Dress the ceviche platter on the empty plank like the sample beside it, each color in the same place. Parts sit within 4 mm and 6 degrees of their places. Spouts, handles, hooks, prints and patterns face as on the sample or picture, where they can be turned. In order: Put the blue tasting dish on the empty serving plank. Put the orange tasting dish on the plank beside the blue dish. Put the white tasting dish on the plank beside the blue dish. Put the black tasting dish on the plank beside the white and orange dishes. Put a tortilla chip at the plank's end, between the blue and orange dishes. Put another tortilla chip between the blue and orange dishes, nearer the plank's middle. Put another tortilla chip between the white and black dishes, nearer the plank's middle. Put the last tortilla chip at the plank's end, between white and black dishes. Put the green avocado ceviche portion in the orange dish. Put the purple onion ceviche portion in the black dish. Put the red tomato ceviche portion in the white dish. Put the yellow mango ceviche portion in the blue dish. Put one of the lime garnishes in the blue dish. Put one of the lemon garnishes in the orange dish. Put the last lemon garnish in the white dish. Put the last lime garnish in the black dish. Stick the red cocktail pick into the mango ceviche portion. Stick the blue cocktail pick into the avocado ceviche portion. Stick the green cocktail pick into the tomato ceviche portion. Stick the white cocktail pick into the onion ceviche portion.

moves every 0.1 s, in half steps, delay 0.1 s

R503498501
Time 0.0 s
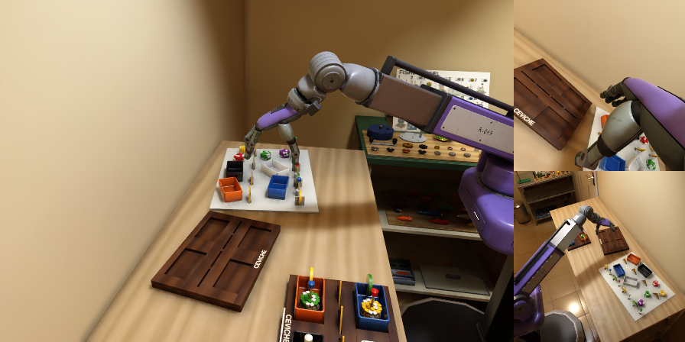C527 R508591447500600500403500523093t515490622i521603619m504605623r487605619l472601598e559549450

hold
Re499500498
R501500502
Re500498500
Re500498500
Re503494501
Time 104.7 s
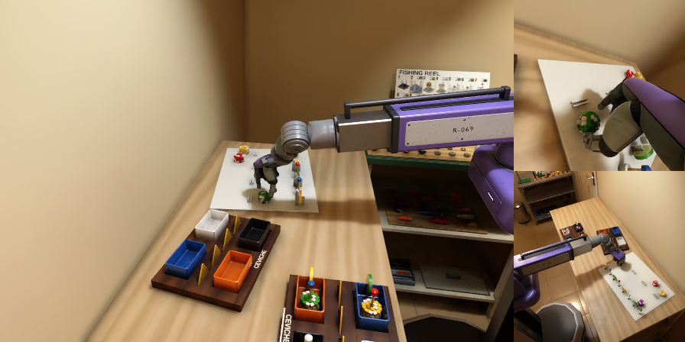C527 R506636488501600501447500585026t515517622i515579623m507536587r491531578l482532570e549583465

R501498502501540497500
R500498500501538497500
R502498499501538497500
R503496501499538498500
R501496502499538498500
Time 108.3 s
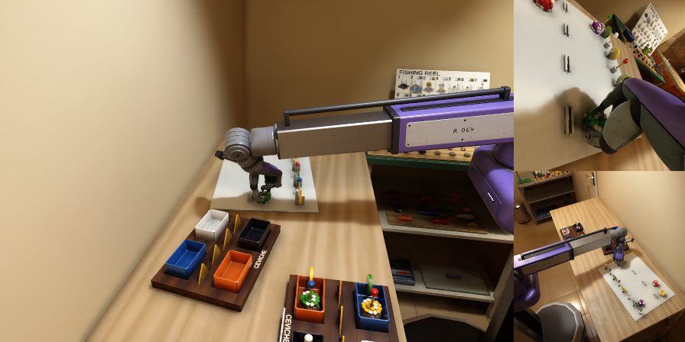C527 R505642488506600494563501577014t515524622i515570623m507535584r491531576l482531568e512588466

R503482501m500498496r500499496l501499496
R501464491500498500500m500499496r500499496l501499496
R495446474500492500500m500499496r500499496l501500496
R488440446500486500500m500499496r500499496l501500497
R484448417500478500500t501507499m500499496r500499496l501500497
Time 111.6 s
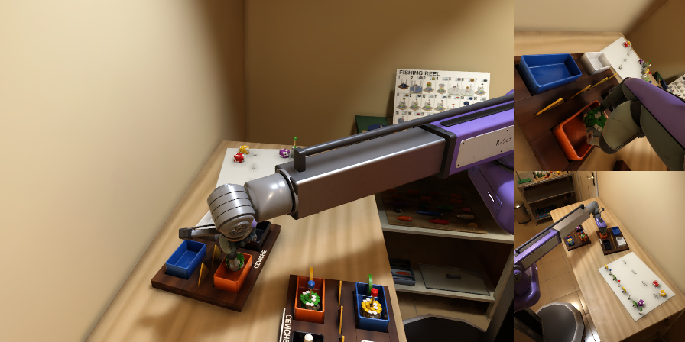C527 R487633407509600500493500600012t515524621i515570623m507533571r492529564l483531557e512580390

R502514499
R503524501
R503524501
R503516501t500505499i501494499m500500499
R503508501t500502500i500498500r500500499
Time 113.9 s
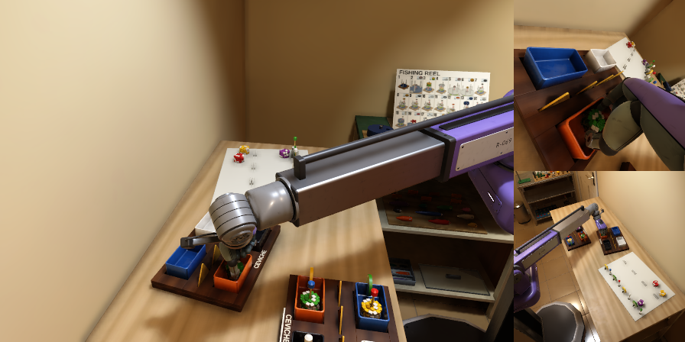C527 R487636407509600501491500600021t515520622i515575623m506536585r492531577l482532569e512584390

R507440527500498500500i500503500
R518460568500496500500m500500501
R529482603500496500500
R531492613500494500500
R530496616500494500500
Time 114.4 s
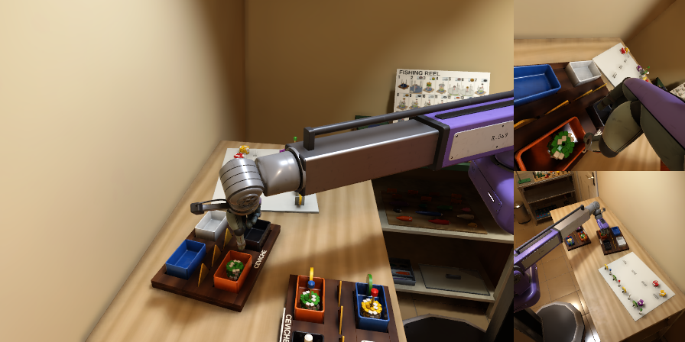C527 R491627422509600501488500599026t515516622i515578623m506536587r492532578l482532570e516575400

R529498614501494502500
R529498614501494502500
R531498613500492500500
R531498613500492500500
R531498613503492501500
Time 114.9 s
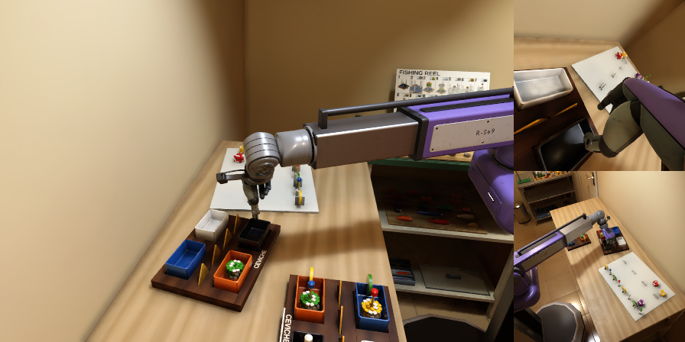C527 R498627451509600501482501598026t515516622i515578623m506536587r492532578l482532570e526575427

R531498615503492501500
R531498615502492499500
R530498616500494500500
R529498614500494500500
R529498614501492502500
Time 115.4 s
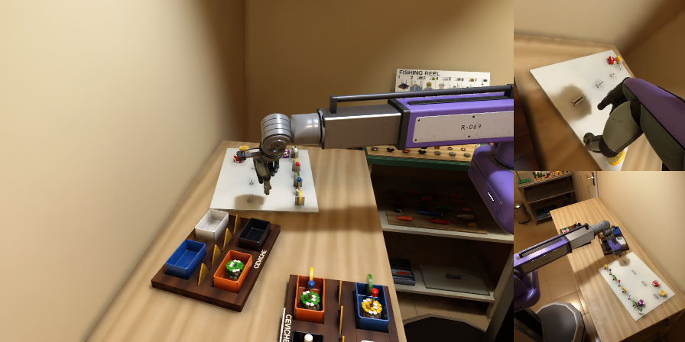C527 R505627481509600501475501597026t515516622i515578623m506536587r492532578l482532570e536575452

R530498611503492501500
R531498613503492501500
R531498613500492500500
R531498615500492500500
R529498614503492501500
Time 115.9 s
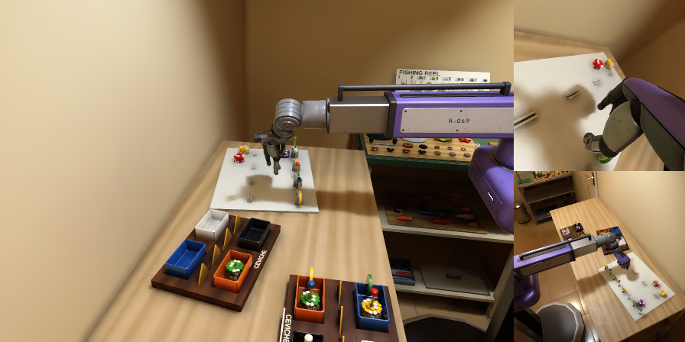C527 R513627513508600502467501594026t515516622i515578623m506536587r492532578l482532570e546574482

R529498614503494501500
R530500611500494500500
R531500613500494500500
R531500613503492501500
R528504612503492501500
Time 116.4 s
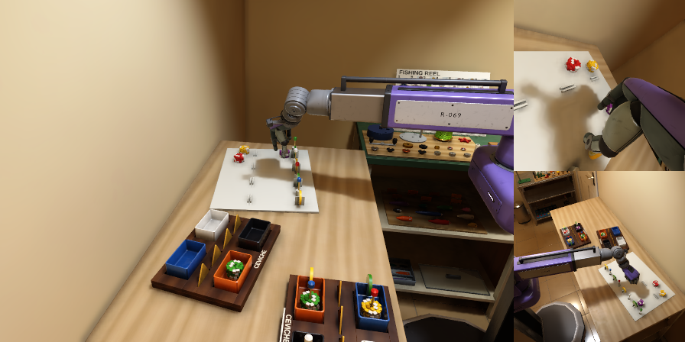C527 R520627539508600502462501592026t515516622i515578623m506536587r492532578l482532570e552574502

R528510612500494500500
R527518604500496500500
R523526586503496501500
R517530560503496501500
R509528531
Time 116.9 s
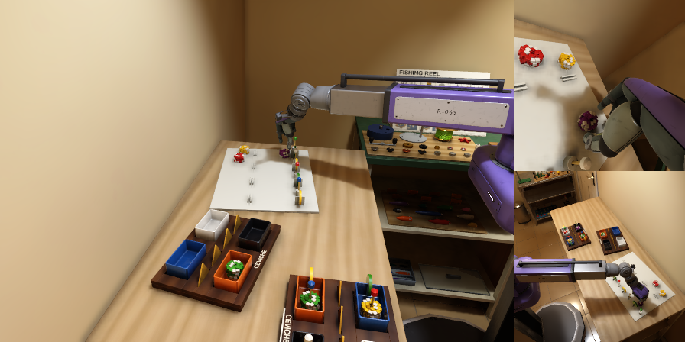C527 R526632565508600503457500590026t515516622i515578623m506536587r492532578l482532570e558578525

R505520511
hold
hold
hold
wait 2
R501498497
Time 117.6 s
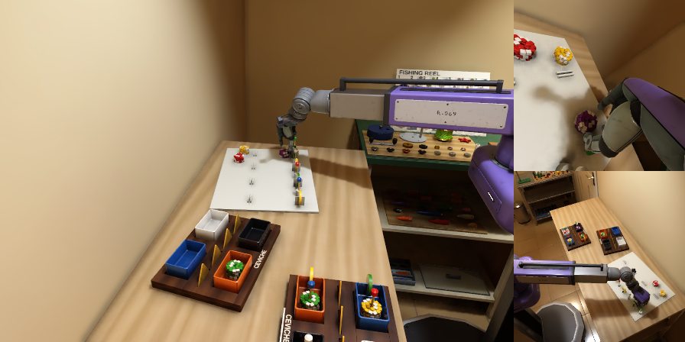C527 R527635568508600504456500590026t515516622i515578623m506536587r492532578l482532570e559582529

hold
hold
hold
R500506500500498500500
R497514499
R497522499500498500500
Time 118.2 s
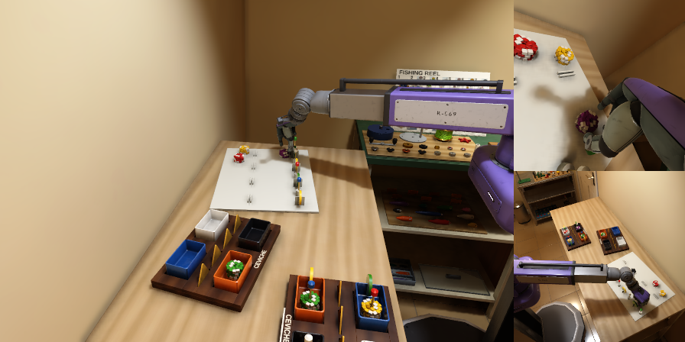C527 R526636567508600504456500590026t515516622i515578623m506536587r492532578l482532570e559582529

R500526500t500501500i500498500
R502524499t500505500i500494500
R502516499
Rt500503500
Rt500503500i500497500
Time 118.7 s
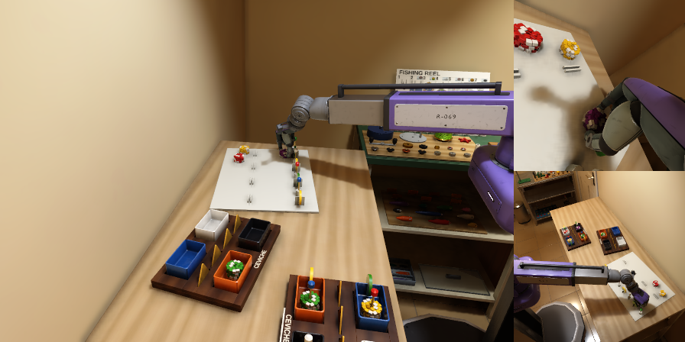C527 R526642567508600504455500589019t515520622i515573623m506536587r492532578l482532570e559587529

hold
Rt500503500
Ri500497500
Rt501506499i501493499m500499497r500499497l501500498
Rt500508498i501491499m500498496r500499496l502499496
R500494500t500510498i501490499m500498496r500499496
R502484499m500498496r500499496l502499496
R501466491500494500500t501509498m500498496r500499496l501499496
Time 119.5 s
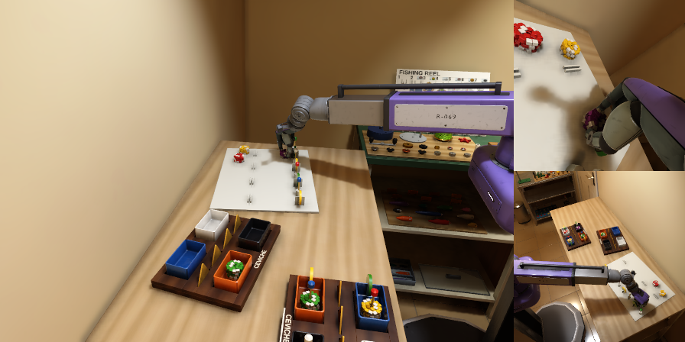C527 R526641567508600504455500589014t515523622i515570623m506535584r492531575l483531567e559587529

R496448476500486500500t501507499i501493499m500498496r500499496l501499496
R493444457500476500500t501505499i500496499m500499496r500499496l501500497
R490454441500468500500t501504499i500497499r500499496l500501498
R488466431500462500500t500503500i500498500m500501498r500500498l500501501
R487476427500460500500t501505499i501495500m500501500l500500503
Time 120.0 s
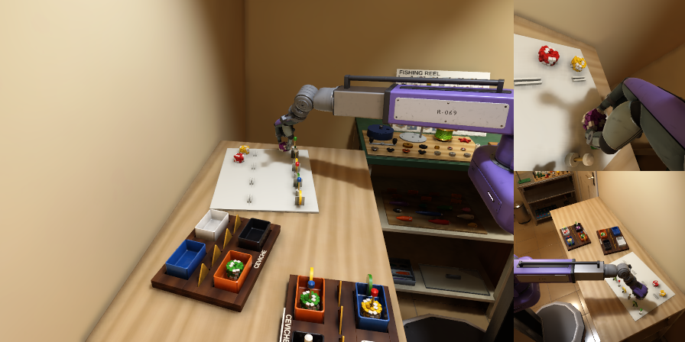C527 R524631559507600505442500581014t515523622i515570623m507533578r492529570l483531561e561578523

R486484430498460501500t500509498i501491499m500500499r500500498l500500501
R486488432498462501500t501507498m500500497r500500496l501500499
R487492434498462501500t500508499
R487496434498460501500t500506499i500494499m500500499r500500498l501500501
R488498436498460501500t500506499i500496499m500500502r499500501l500500503
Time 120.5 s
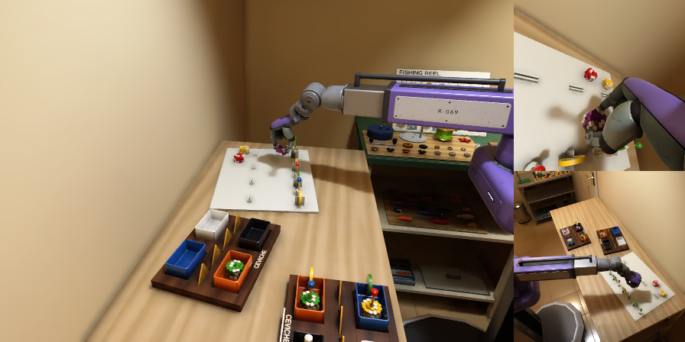C527 R520627541505600508417500556014t515523622i515569623m507533575r492529568l483531560e565575513

R489498437500462500500t500505499i500496500m500500504r499500502l500500504
R489498437500462500500m500501504r499501503l500501504
R489500439498460501500t501510498i502490499r500501501
R489500439498460501500t500508498i501491499m500500499r500500498l501500500
R489500439498460501500t501507498i501494499
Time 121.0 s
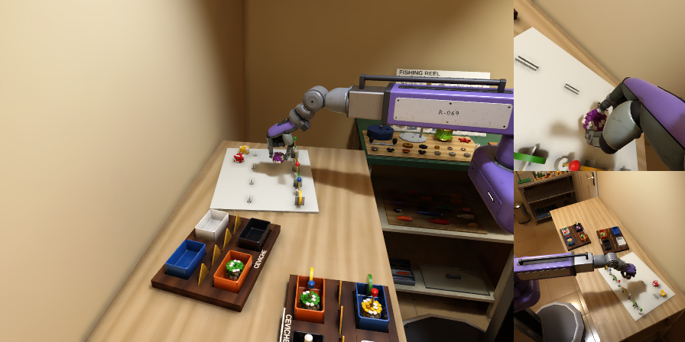C527 R517626525503600509403500524014t515523622i515570623m507534579r491530572l482531564e566574506

R489498439498462501500t500505499i500495499m500500499l501500500
R490498441498462501500i500496499m500500501r500500499l500500502
R488500442498460501500t500504500i500496500m500501503r500500501l500501503
R488500442498460501500t501509498i501492499m500500502
R488500442499462498500t501511498i502489499m500499498r500500497l501500499
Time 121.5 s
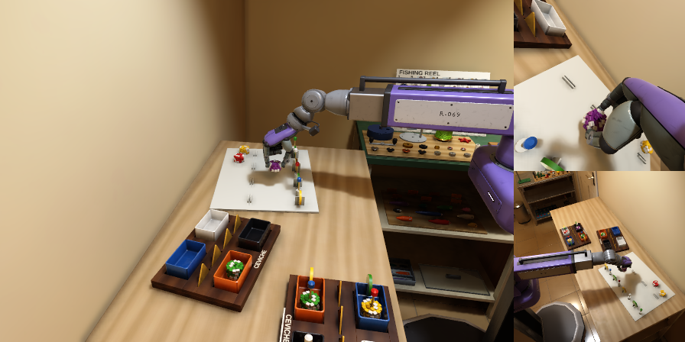C527 R514626509499600509401500489015t515523622i515570623m507534579r492530571l482531564e565574501

R490498441499462498500t501509498i502491499m500499496r500499496l501500497
R489498444498460501500t501507498i501493499
R489498444498460501500t500505499i500495499m500500499r500500498l501500500
R490500441498462501500m500500502r500501501l501500502
R490500441500462500500t500504499i500496499m500501504r500501502l501500504
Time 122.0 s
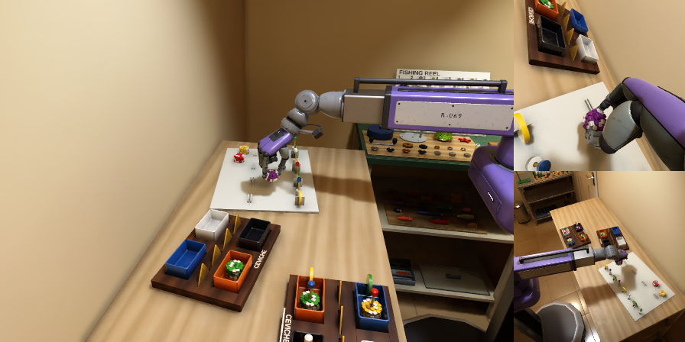C527 R510626494496600509411500455014t515523622i515570623m507533576r492529569l483531561e559574497

R490498441500460500500t500506499i500495500r499501503
R488498440497460499500t501510498i501491499m500500501r499500500l500500502
R488498440497462499500t501511498i502488499m500499496r500499496l501500498
R488498440500462500500t501509498i502490499l501500497
R489498439500462500500t501507498i501492499
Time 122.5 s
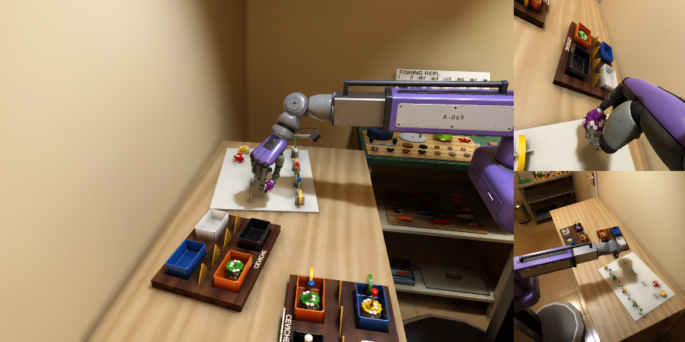C527 R507627478494600506432500427013t515524622i515570623m507534579r492530572l483531564e551575490

R489498437498460501500t500506499i500495500l501500500
R488498436498460501500t500506499i500497500m500500502r499501500l500500502
R488498436499462498500t500505499m500501504r499501502l500501504
R487498434499462498500m500501505r499501503l500501504
R486498432498462501500t501504499i500497500m499501504r500501503l500501504
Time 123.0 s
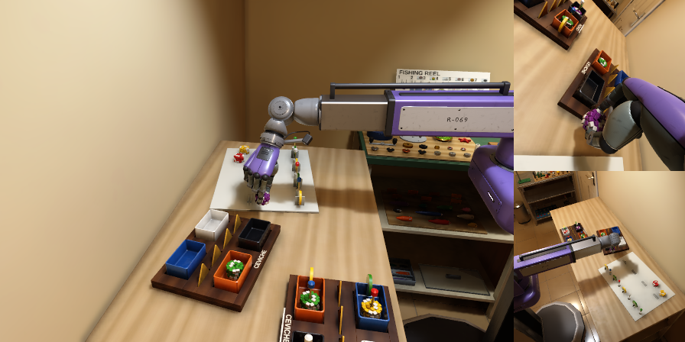C527 R503627461492600504461501408014t515522622i515569623m507533578r492530570l482531563e540575481

R485498428498460501500i500498500m499501503r500500502l500501503
R486500426500460500500m500501503r500500502l500500503
R485506430500464500500
R489516437500468500500m500501502r500500501l501500502
R492524456497478499500t500504500
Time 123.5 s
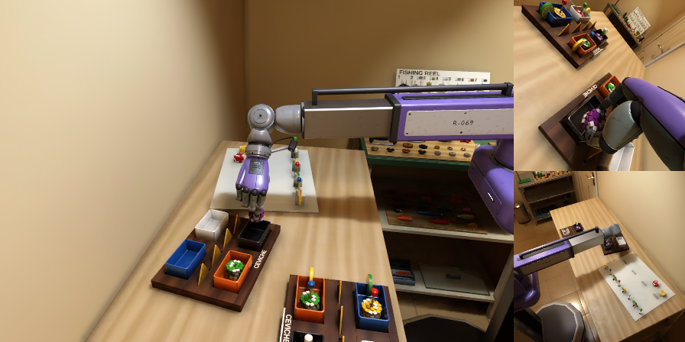C527 R499627442491600502495501400015t515522622i515570623m507535583r492530575l482531567e527575468

R498526479l501501502
R502520495498498501500m500500501
hold
Rt500503499
R502498504500500500500
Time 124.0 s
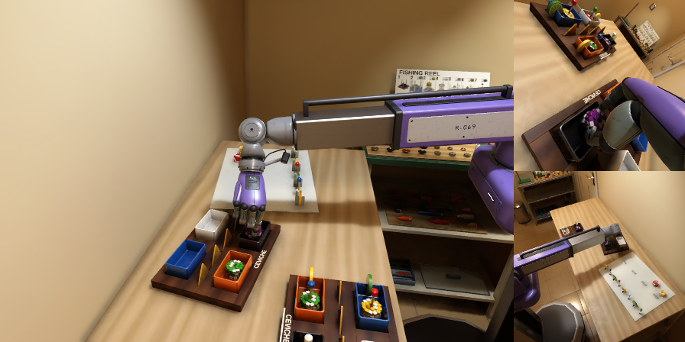C527 R498633436491600500505500400016t515522623i515570623m506535585r492531576l482532568e522580463

Rr500501500l500500501
hold
R503496503500496500500
R505500502500494500500
R505512502
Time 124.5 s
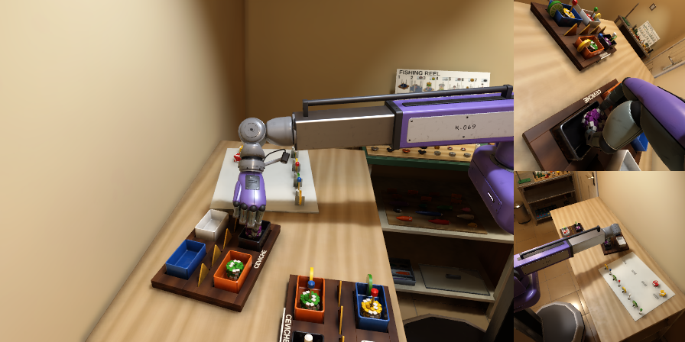C527 R498633436491600500506500400016t515522622i515570623m506535585r492532577l482532569e522580463

R503522503500498500500
R501522502
R501518502i500498500
R503510501t500501500i500499500
Rt500499500i500501500
